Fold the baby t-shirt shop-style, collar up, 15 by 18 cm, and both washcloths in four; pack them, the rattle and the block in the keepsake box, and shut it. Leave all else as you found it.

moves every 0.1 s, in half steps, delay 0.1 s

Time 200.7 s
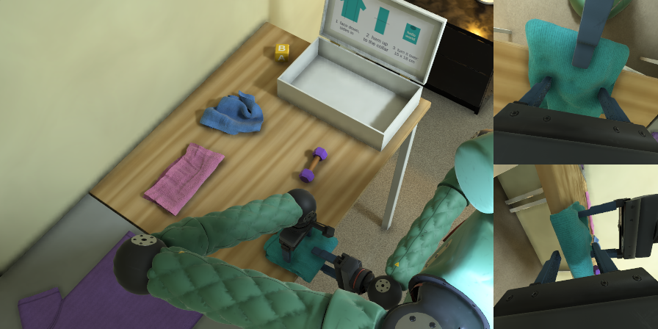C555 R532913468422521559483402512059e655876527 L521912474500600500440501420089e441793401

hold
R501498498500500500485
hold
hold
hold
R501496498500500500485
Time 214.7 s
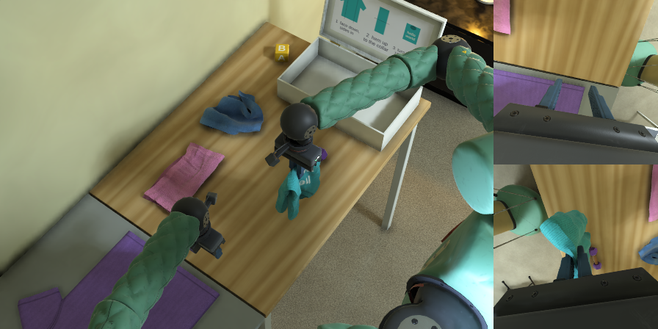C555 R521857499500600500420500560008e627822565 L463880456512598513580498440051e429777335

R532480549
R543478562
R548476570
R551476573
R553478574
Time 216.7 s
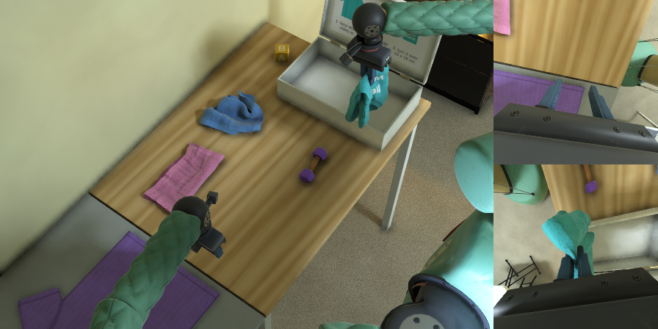C555 R575847571509599493421511560008e698792562 L464879457512598513580499440051e429777335

R555500569497500492500
R555504569495500492500e510490497
R554508566495500492500
R543518555492500488500
R531534542489500485500
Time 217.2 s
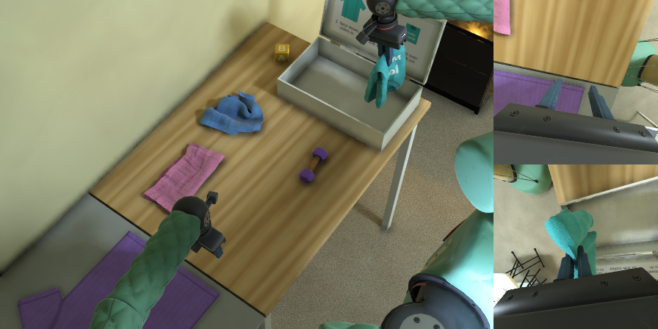C555 R590849589516598488422520559008e702789561 L464879457512598513580499440051e429777335

R514550525489500485500
R503558510492500486500
R498560499494500489500
R500556496495500492500
R501542496496500494500
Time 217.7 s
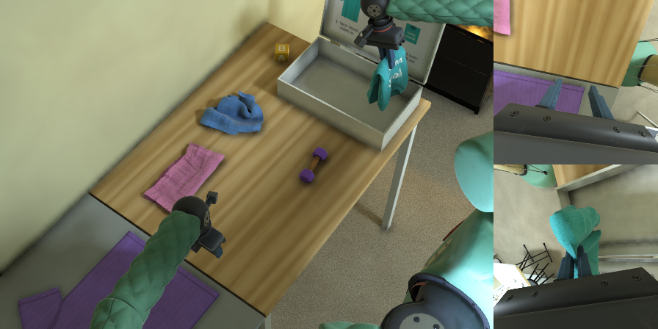C555 R592866594528593479426536557008e695796563 L464880457512598513580498440051e429777335

R501524498
R501510498501500498500
hold
hold
hold
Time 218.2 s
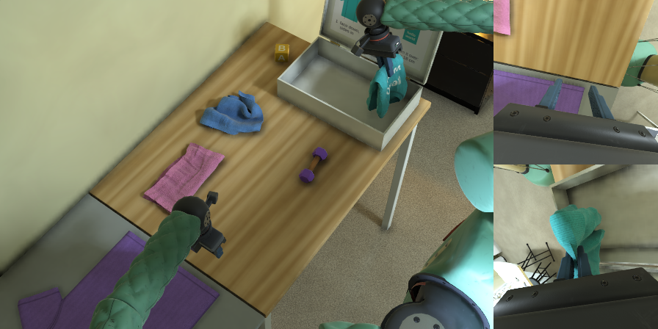C555 R592870595530593478426537556008e694798563 L464879457512598513580499440051e429777335

hold
hold
R498494493
R497494492
hold
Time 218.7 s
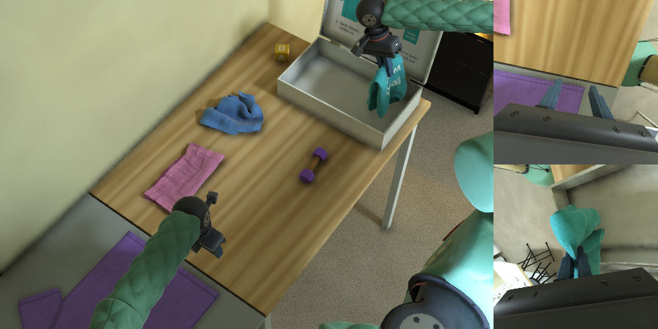C555 R592869594530593478426537556008e694798563 L464879457512598513580498440051e429777335

hold
hold
hold
hold
hold
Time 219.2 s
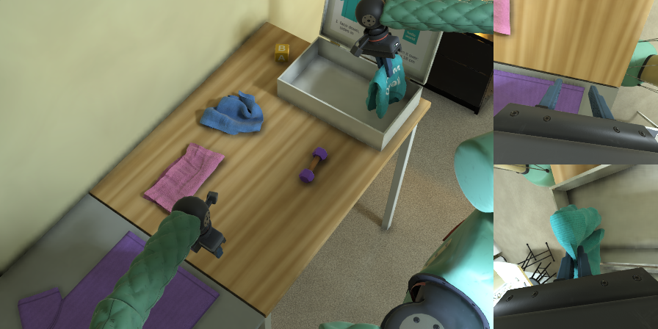C555 R592869594530593478426537556008e694798563 L464879457512598513580498440051e429777335

hold
hold
hold
hold
hold
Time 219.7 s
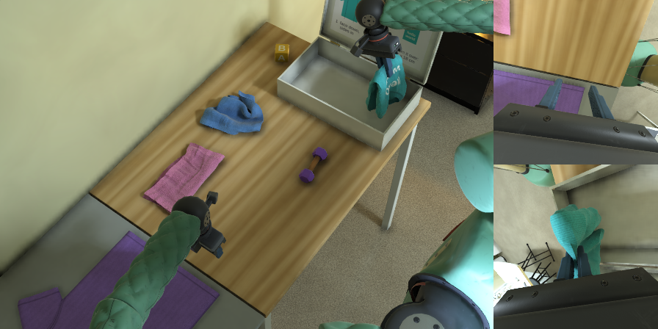C555 R592869594530593478426537556008e694798563 L464879457512598513580498440051e429777335

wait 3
R501502498498500499500
R499512497497500497500
R496526500495500492500
R490534505492500488500
R483534511492500488500e438530515
R474532518493500491500
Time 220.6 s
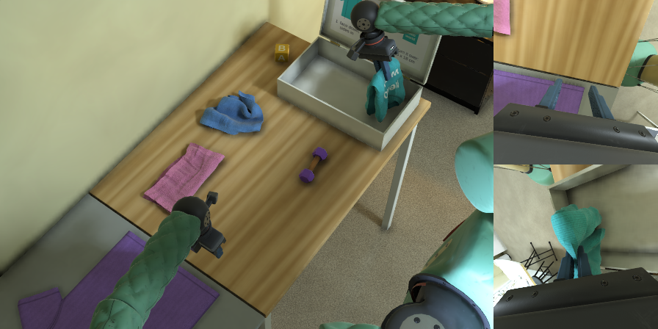C555 R590876595536590473429544554008e686803565 L464879457512598513580498440051e429777335

R468524522495500492500
R465520523496500494500
R467520524496500494500
R470524521496500494500
R471530519498500495500
